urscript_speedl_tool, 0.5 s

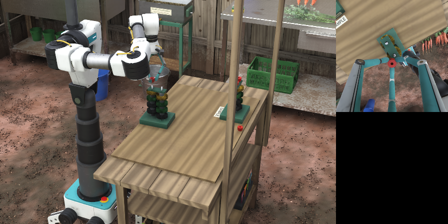R -82 1053 2111, 0 100 0, -99 0 -12, 21, tips 0 -17 199, 15 9 199, -15 9 199. Base. Camera 1290, 0 51 86, 100 0 0

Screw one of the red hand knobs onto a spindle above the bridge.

speedl(in_tool([0.020, 0.001, 0.008, 0.00, 0.01, 0.00]), a=5)
rq_move(246)
set_thumb([0.000, 0.000, 0.000])
set_index([0.000, 0.000, 0.000])
set_middle([0.000, 0.000, 0.000])
set_base([0.000, 0.000, 0.000])
